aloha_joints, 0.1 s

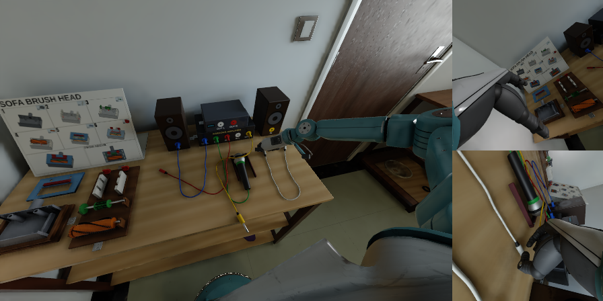R joints 87 72 -108 92 124 -19 -93, 533 -385 16, 45 -15 -88, 32 95 0, 7, tips 17 31 106, 18 63 108, 7 43 74. L joints 102 73 -39 114 88 -109 36, 418 379 418, 0 0 -100, -100 0 0, 96, tips 15 12 123, 21 -106 124, 4 -106 125. Torso joints 257. Base. Head -23 47. Camera 161 -31 532, 63 -27 -73, -39 -92 0
[1.776, 1.279, -0.684, 1.982, 1.532, -1.905, 0.620, 1.00, 0.015, 0.012, 0.123, 0.021, -0.106, 0.124, 0.004, -0.106, 0.125, 1.511, 1.263, -1.893, 1.602, 2.160, -0.340, -1.615, 0.07, 0.017, 0.031, 0.106, 0.018, 0.063, 0.108, 0.007, 0.043, 0.074, 0.257, 0.000, 0.000, 0.000, -0.405, 0.821]

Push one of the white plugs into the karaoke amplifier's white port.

[1.776, 1.279, -0.684, 1.982, 1.531, -1.905, 0.621, 1.00, 0.015, 0.012, 0.123, 0.021, -0.106, 0.124, 0.004, -0.106, 0.125, 1.496, 1.258, -1.885, 1.594, 2.171, -0.336, -1.630, 0.07, 0.017, 0.031, 0.106, 0.018, 0.063, 0.108, 0.007, 0.043, 0.075, 0.257, 0.000, 0.000, 0.000, -0.402, 0.820]
